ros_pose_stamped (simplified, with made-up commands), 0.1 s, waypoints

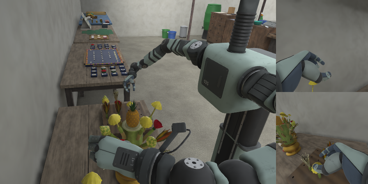R 357 -485 913, -14 81 -56, 99 14 -5, 16, tips 13 19 104, 13 59 105, 6 36 62, -9 34 55. L 609 291 1214, 27 -82 -50, -87 2 -50, 16, tips 13 -19 104, 13 -59 105, 6 -36 62, -9 -33 55. Base. Camera 626 618 1513, -25 -85 -47, -96 26 3
right_pose: {position: {x: 0.3566, y: -0.4854, z: 0.9130}, orientation: {x: -0.590, y: -0.659, z: -0.289, w: 0.366}}
right_gripper: {position: 0.0163}
right_thumb: {thumb_x: 0.0130, thumb_y: 0.0189, thumb_z: 0.1040}
right_index: {index_x: 0.0129, index_y: 0.0593, index_z: 0.1053}
right_middle: {middle_x: 0.0057, middle_y: 0.0363, middle_z: 0.0619}
right_ring: {ring_x: -0.0085, ring_y: 0.0337, ring_z: 0.0553}
left_pose: {position: {x: 0.6094, y: 0.2914, z: 1.2137}, orientation: {x: 0.516, y: -0.696, z: 0.474, w: 0.157}}
left_gripper: {position: 0.0159}
left_thumb: {thumb_x: 0.0128, thumb_y: -0.0193, thumb_z: 0.1042}
left_index: {index_x: 0.0131, index_y: -0.0591, index_z: 0.1049}
left_middle: {middle_x: 0.0055, middle_y: -0.0364, middle_z: 0.0622}
left_ring: {ring_x: -0.0087, ring_y: -0.0335, ring_z: 0.0555}
base: {forward: 0.0000, left: 0.0000, turn_left: 0.000}

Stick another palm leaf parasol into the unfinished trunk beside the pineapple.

right_pose: {position: {x: 0.3604, y: -0.4983, z: 0.8616}, orientation: {x: -0.625, y: -0.670, z: -0.265, w: 0.300}}
right_gripper: {position: 0.0169}
right_thumb: {thumb_x: 0.0132, thumb_y: 0.0193, thumb_z: 0.1040}
right_index: {index_x: 0.0127, index_y: 0.0587, index_z: 0.1053}
right_middle: {middle_x: 0.0057, middle_y: 0.0364, middle_z: 0.0621}
right_ring: {ring_x: -0.0085, ring_y: 0.0337, ring_z: 0.0554}
left_pose: {position: {x: 0.6092, y: 0.2914, z: 1.2138}, orientation: {x: 0.518, y: -0.698, z: 0.468, w: 0.162}}
left_gripper: {position: 0.0153}
left_thumb: {thumb_x: 0.0129, thumb_y: -0.0191, thumb_z: 0.1042}
left_index: {index_x: 0.0130, index_y: -0.0596, index_z: 0.1049}
left_middle: {middle_x: 0.0055, middle_y: -0.0365, middle_z: 0.0624}
left_ring: {ring_x: -0.0087, ring_y: -0.0335, ring_z: 0.0549}
